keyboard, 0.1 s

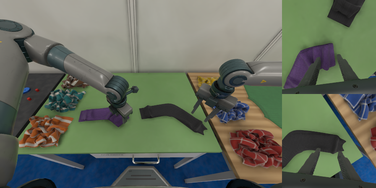R 298 464 272, 0 100 0, 71 0 -70, 56. L -111 521 291, -9 99 10, 71 14 -69, 52. Base. Head 0 48. Camera 1371, 0 75 67, 100 0 0

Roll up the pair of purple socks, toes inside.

L> d1 f3 s1 i1 j1 x10
